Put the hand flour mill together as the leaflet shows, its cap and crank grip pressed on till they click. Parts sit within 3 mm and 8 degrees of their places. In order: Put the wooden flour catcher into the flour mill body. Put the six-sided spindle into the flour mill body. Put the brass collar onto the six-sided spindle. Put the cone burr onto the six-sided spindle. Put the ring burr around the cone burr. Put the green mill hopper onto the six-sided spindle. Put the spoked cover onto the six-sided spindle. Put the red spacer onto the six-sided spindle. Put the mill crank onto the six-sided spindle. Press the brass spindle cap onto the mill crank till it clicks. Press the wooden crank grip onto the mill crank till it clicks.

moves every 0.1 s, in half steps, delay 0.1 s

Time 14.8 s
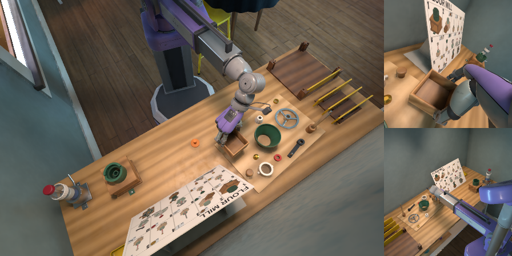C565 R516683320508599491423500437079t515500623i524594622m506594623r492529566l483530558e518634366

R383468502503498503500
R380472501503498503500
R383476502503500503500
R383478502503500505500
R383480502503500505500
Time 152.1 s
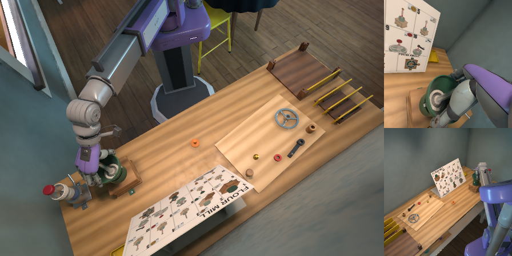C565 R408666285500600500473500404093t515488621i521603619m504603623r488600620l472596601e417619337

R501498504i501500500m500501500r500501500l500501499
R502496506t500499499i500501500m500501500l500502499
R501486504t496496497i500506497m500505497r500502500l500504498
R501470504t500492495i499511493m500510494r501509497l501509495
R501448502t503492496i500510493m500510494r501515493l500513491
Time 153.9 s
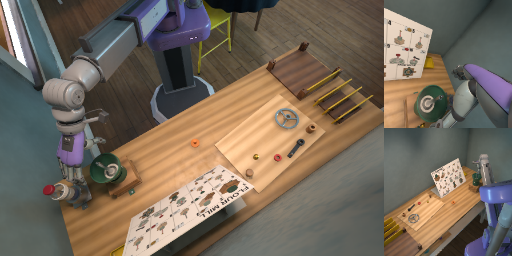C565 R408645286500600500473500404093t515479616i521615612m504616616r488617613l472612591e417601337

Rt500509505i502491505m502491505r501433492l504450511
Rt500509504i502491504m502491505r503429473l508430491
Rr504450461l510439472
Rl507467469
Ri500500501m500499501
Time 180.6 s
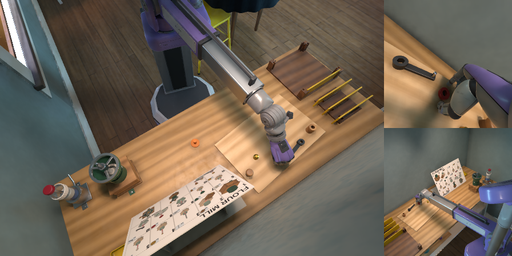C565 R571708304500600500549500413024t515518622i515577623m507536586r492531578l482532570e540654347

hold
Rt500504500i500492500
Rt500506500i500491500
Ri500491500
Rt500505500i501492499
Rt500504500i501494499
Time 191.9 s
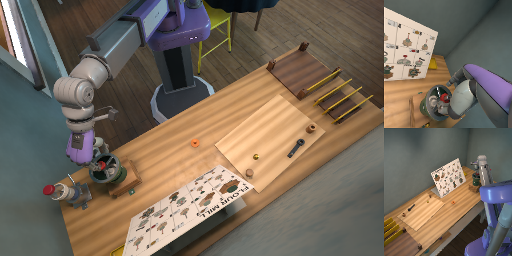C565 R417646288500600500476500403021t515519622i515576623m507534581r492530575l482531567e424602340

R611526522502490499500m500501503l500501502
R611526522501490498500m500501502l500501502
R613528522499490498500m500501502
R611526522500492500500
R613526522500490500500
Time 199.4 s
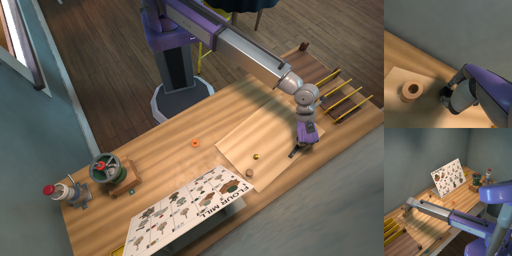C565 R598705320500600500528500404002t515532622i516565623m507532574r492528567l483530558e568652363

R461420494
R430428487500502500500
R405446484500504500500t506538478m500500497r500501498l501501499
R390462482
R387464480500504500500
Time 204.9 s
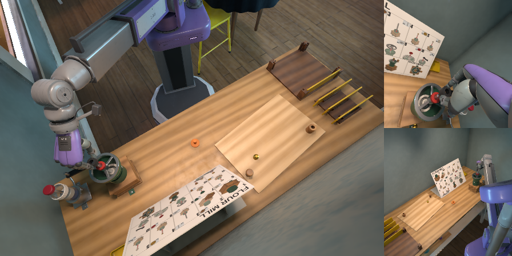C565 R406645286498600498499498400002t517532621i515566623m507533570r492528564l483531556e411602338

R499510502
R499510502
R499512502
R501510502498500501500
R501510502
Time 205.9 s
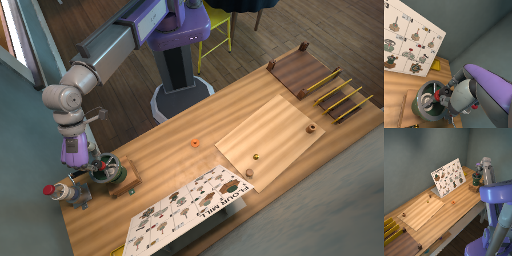C565 R406652286497600497498497400002t517532621i515566623m507533570r492528564l483531556e412607339

R499510502500490500500
R501510502500490500500
R500510500500492500500
R501506502500494500500
hold
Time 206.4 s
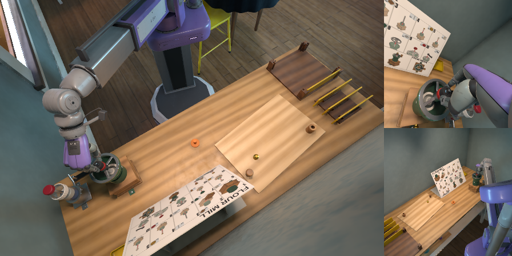C565 R406655286497600497505497400002t516532621i515566623m507533570r492528564l483531556e410610339

hold
Rt503532484i507462484
R500502500t501515495i503483496r500500499
Rt500499500i500501500r500500499l500500499
Rr499500500l499500500
Ri499501500r499500500l500500501
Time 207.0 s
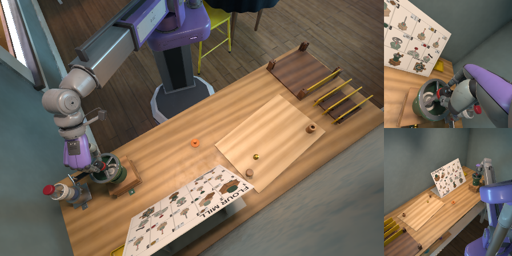C565 R406655286497600497506497400005t516530622i516567623m507533570r492528564l483531556e409610339

Rt500500499r500500501l500500501
Rt500499499i500502500r501500500l501500500
Rt500494500i500505500m500500503r500500503l501500502
Rt500489500i500509500m500500506r500501505l501499506
Ri500507500m499502512r500501506l500500510
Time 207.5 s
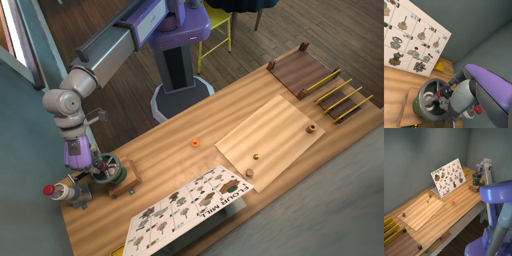C565 R406655286497600497506497400013t516525621i515573623m507533573r492528567l483531558e409610339

Rt499495500i500503500m500501506l500500506
Rt499500501i500499500m500501503r500501503l500500505
Rm500501503r500501503l500500504
Rl500500504
Rr499501503
R500498500m500501503r499501503l500501502
R500496500m500501503l500501502
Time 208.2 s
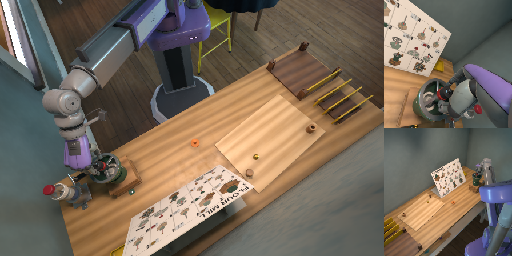C565 R406655286497600497506497400019t515521622i515575623m507535582r492530575l482530567e409610339

R500484500m500501503
R501466502m500501503l500501502
R501456502
R501456502
R501470502
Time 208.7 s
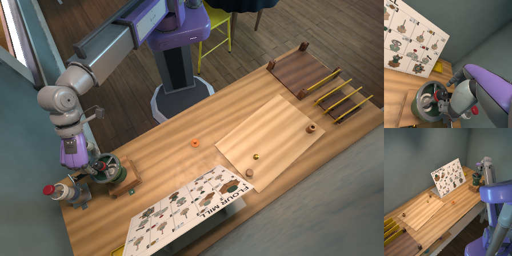C565 R406649286497600497506497400020t515521622i515575623m507536586r491531578l482532570e409604338

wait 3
R499498502
hold
R499498502
hold
hold
R499498502
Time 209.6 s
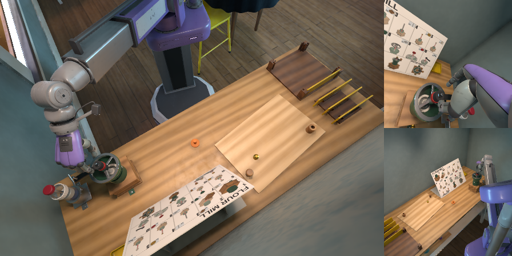C565 R406646286497600497506497400020t515521622i515575623m507536587r491531578l482532570e409603338

Rt500495501i501507500m499504505
Rt500484501i502516499m498518524
Rt500475500i505524497m498543535
Rt500476499i505522496m498558530
Rt500483498i506514497m501547514
Rm502531502
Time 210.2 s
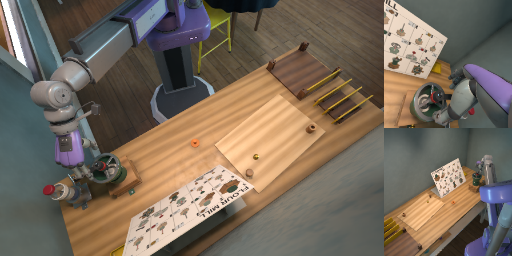C565 R406646286497600497506497400088t515494623i521602620m504591624r491531578l482532570e409603338

Rm502514499
hold
R501492502t500504500i501498501m500496500
R501474502t500507500i501495502m500491500
R516466504t500510500i500492502m500489499
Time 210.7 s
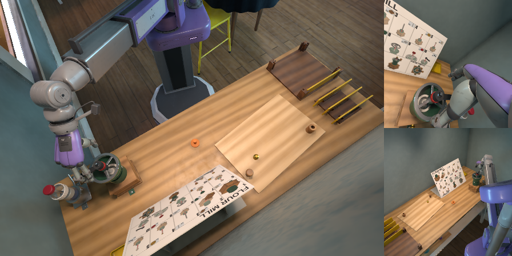C565 R406645286497600497506497400093t515492622i524602619m506602623r491531578l482532570e409602338

R550480508500496500500t500511500i500490503m500490500
R584502513500492500500t500511500i500490502m500490500
R604522516500490500500t500511500m500489500
R610534518502490499500t500510500i500492501m500488500
R612540518501490498500t500508500i500491500m500488500
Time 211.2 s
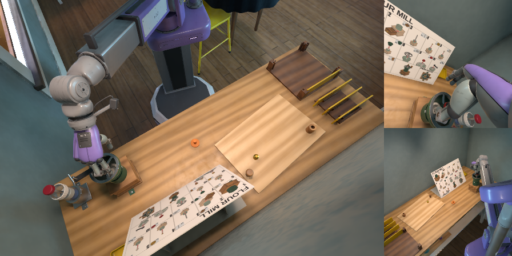C565 R423645288497600497511497401064t515508622i524589623m506585623r491531578l482532570e420601340

R612540516501490498500t500506500i500489500m500495500
R610540517499488498500t500505500i500489500m500495500
R610538517500488500500t500505500i500495500
R612540518501490498500t500502500i500499500m500498500
R612540518501490498500t501509498i499493499m500492498r500499498l501500499
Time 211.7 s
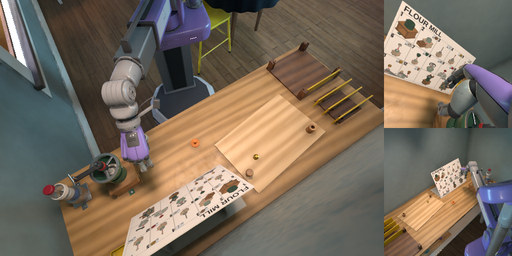C565 R451655292497600497520498402043t515518622i524576623m506575623r491531578l482532570e442610344

R610540518501490498500t500497500i500498500m500499500r501500500l501501501
R610540517499490498500t500499500
R612540516499488498500t500502500i500501500m500501500
R610538517502488499500t501517496i499493499m500493498r500499497l500500498
R608538517502490499500t500501500i500501500m500501500r499500500l500500501
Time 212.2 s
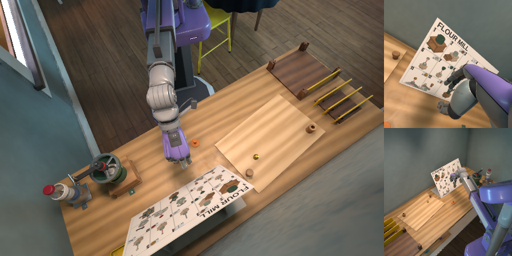C565 R482667296498600498530499405033t516524621i523572622m506571622r492531578l482532570e467620347

R610538517501490498500t499497501l500500501
R612540518499490498500i501504501
R610540517499490498500
R610540518501490498500
R610540517501488498500
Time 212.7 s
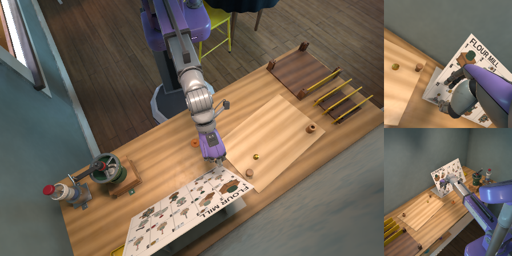C565 R510677300499600499538499407038t515521622i524574623m506574623r491531579l482532570e489629349

R610538517501488498500
R608538517499490498500
R610538517499490498500
R606540518499490498500
R597544516501490498500
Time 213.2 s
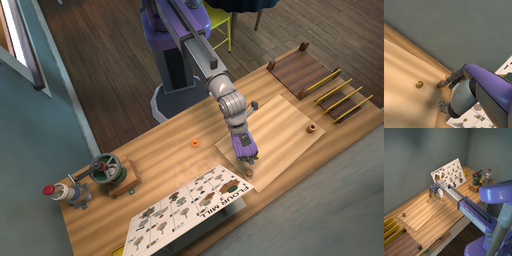C565 R535687303499600499545500411038t515521622i524574623m506574623r491531579l482532570e506636349

R576546513502492499500
R543546507
R513536503
R499518502499500498500
hold
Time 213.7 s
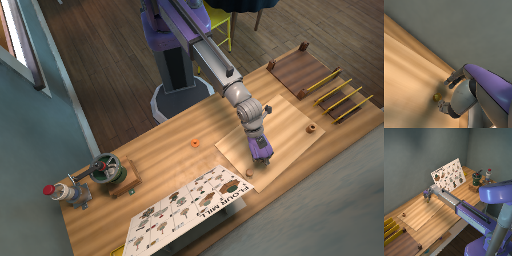C565 R549698305499600500549501413038t515521622i524574623m506574623r491531579l482532570e520645349

hold
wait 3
R496498499
hold
hold
hold
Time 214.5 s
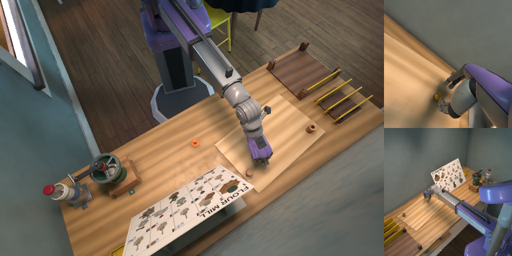C565 R548698305500600500549500413038t515521622i524574623m506574623r491531579l482532570e519646349

R499508502
R499522502
R499532502
R499534502
R499532502
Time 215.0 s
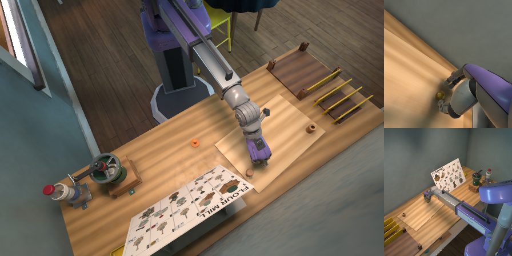C565 R548703305500600500549500413038t515521622i524574623m506574623r491531579l482532570e519650349

R499526502
R496514501
hold
R498498501
hold
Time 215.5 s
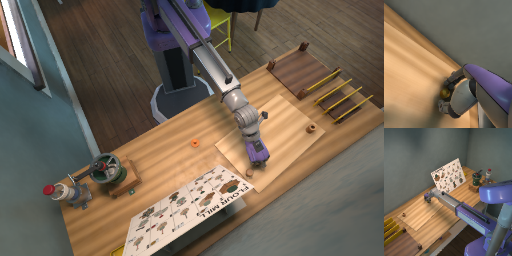C565 R548708305500600500549500413038t515521622i524574623m506574623r491531579l482532570e519654349

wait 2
Rt500503500i500496500m500499500
Rt500506500i500493500m500496500
Ri500492500
Rt500505500i500492500m500496500
Rt500504500i500492499m500496500
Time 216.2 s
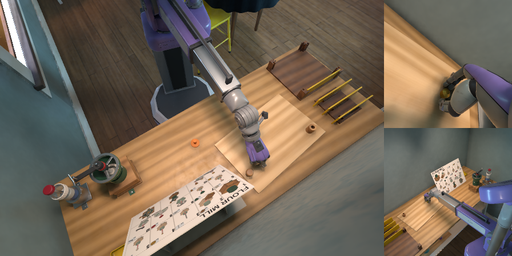C565 R548708305500600500549500413029t515525622i524568623m506571623r491531579l482532570e519655349

Rt500504500i500493499m500496500
Rt500504500i500495499m500496500
Rt500502500i499500500m500496500
Rt500499500m500496500
Rm500496500
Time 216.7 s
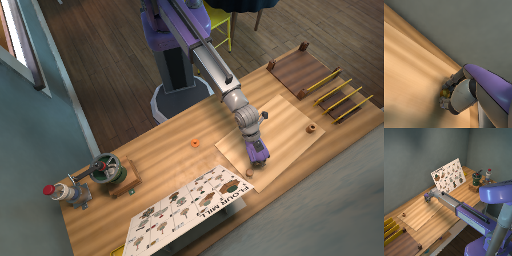C565 R548708305500600500549500413019t515529622i524561622m506565623r491531579l482532570e519655349

Rm500496500
Rm500495500
Rm500495500
Rt501508498i500497499m500498499r500500498l501500500
Rt501514496i500494499m500497498r500499496l501499496
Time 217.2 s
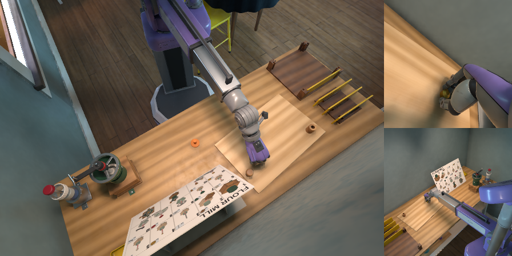C565 R548708305500600500549500413018t515527622i523561623m506560623r491531579l482532570e519654349

Rt501512497i500496499m500498498l502499496
Rt501511497i499495499m500495498r500499496l502499496
Rt501512497i499494499m500493497r500499496l502500496
Rt501513496r500499496l501499496
Rr500499496l501499496
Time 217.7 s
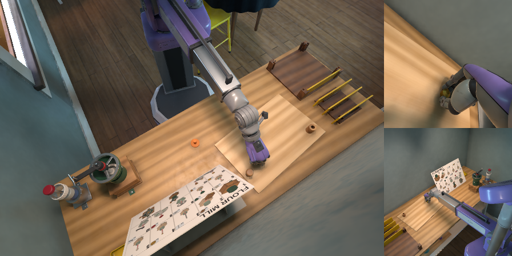C565 R548708305500600500549500413015t515530622i523560622m506560623r491530574l483531565e519655349

Rr500499496l501499496
Rr500499496
R496486501r500499496l500500498
R496470501r500499496l500501498
R490448501
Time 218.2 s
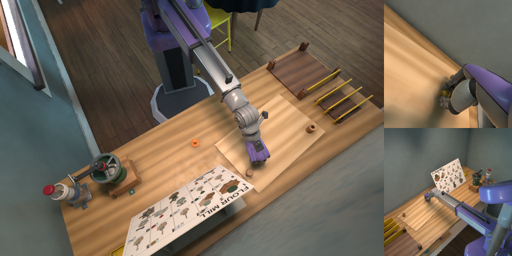C565 R548706305500600500549500413014t515530622i524559622m506560623r492529569l484530559e519654349

R475426498500504500500r500500496l500501499
R449420495500508500500
R421432492500512500500
R399446487500516500500t502515494i499494498m499493496r500500497l501500500
R393454487500518500500t502517494i498493498m499492496
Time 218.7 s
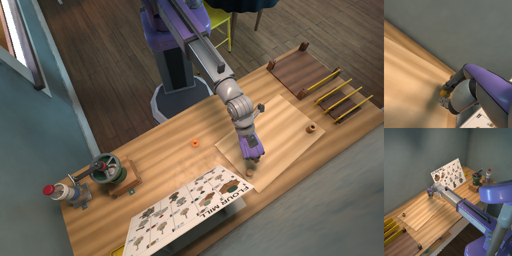C565 R537691304500600500544500410014t515530622i524559622m506560623r492528566l483531557e512641350

R391456485500518500500t502519493i498491498m499491496
R391456485500516500500t502518493
R391454485500516500500
R391456485500516500500
R391454485501518502500
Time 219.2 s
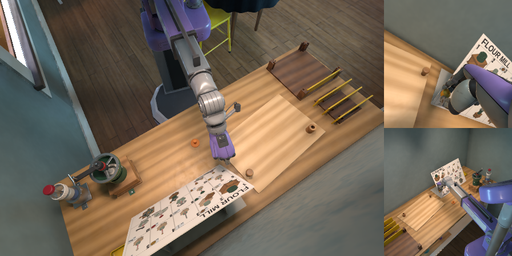C565 R508679299501600500529500404013t515531622i523559622m505560622r492528565l483531556e488630349

R393456487501518502500
R393456487501518502500t502516494i499493498
R393456487500516500500t502518494i499492498
R393456485500516500500
R393456485498516501500t501515495i499493498m500492497
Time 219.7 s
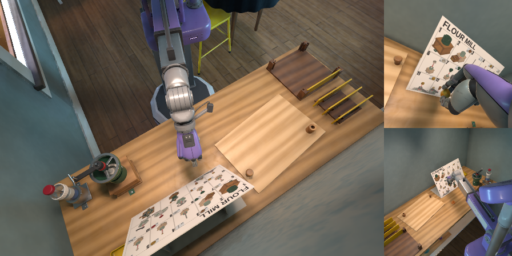C565 R481668296501600500514500401013t515531622i524559622m505560622r492528565l483531556e469621347

R391456485499518502500t501513495i499495498m500493497
R393456487501518502500t501515495i498494499
R393456487501518502500t501514495
R395456486500516500500t502516495
R393456487500516500500t502514495
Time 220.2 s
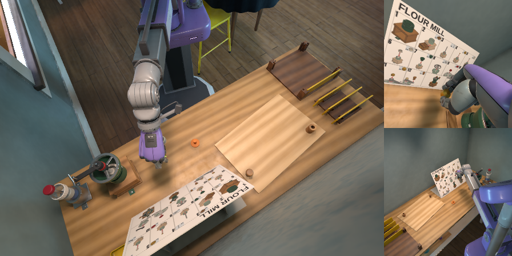C565 R454658292501600500500500400014t515531622i523559622m506560622r492528565l483531556e450612345

R393456487500518500500t502513496i500495499m500494498
R393456487501518502500t502514495m500493497
R393456487501516502500t502516495i499494499
R393454487499516502500t501514495
R393456487498518501500
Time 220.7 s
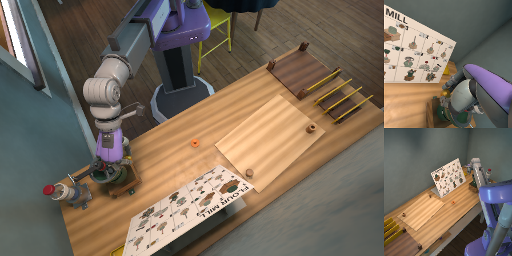C565 R428647288500600500485500401014t515531622i523559622m506560622r492528565l483531556e431603340

R397458486500518500500t502516494i499494498
R403460486500516500500t502513496i499495499m500494498
R423474489501512502500m500494497
R451500496
R482516501499504502500i499493498m500493497
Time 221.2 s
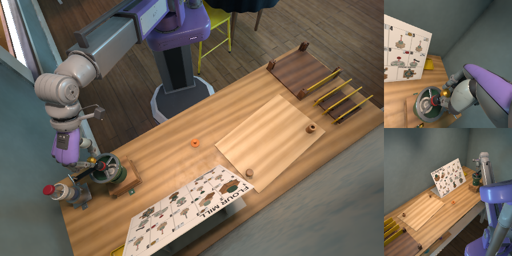C565 R408640285501600500474501403014t515531622i523559622m506560623r492528565l483531556e417596337

R494512502i499494498
hold
R501498502500500500500
R501498502
hold
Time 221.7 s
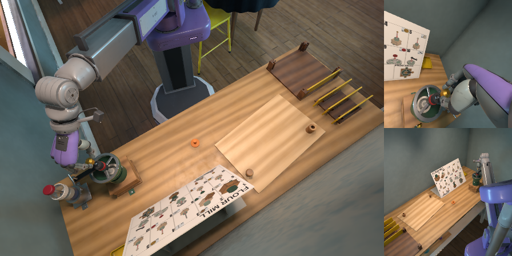C565 R406642285500600500473500404014t515531622i523559622m506560622r492528565l483531556e416599337

R501502502
R501506502
R501510502
R501510502
R501510502
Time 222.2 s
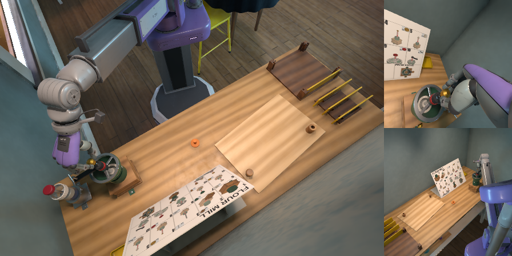C565 R406644285500600500473500404014t515531622i523559622m506560622r492528565l483531556e416600337

R501510502
R499510502
R499512502
R499512502
R501510502
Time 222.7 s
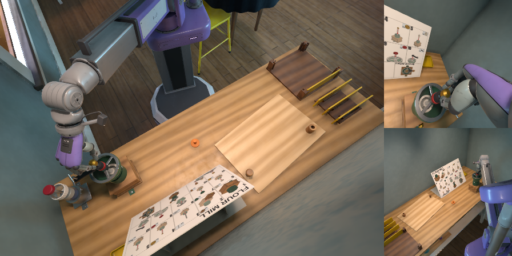C565 R406647285500600500473500404014t515531622i523559622m506560622r492528565l483531556e416603337

R501510502
R501510502
R501510502
R501510502
hold
